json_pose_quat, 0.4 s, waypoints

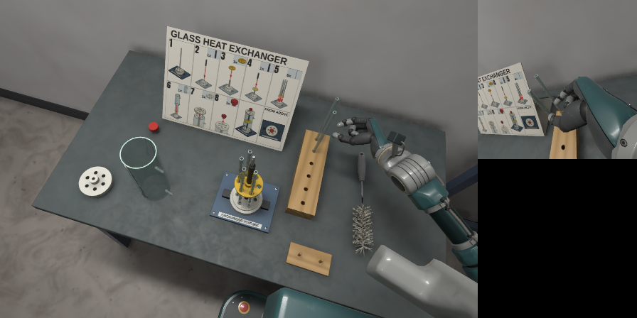R 587 16 195, 14 84 -52, 99 -17 -1, 11, tips 15 28 124, 15 64 125, 7 43 74, -10 40 66, -21 39 59. Base. Camera 52 172 918, 45 10 -89, 29 -96 4
{"arm": {"position": [0.587, 0.016, 0.195], "rotation": [0.318, -0.667, -0.561, -0.373], "gripper": 0.011, "thumb": [0.015, 0.028, 0.124], "index": [0.015, 0.064, 0.125], "middle": [0.007, 0.043, 0.074], "ring": [-0.010, 0.040, 0.066], "little": [-0.021, 0.039, 0.059]}, "base": [0.000, 0.000, 0.000]}

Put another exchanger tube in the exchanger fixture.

{"arm": {"position": [0.592, 0.045, 0.188], "gripper": 0.010, "thumb": [0.015, 0.029, 0.124], "index": [0.015, 0.064, 0.126]}}
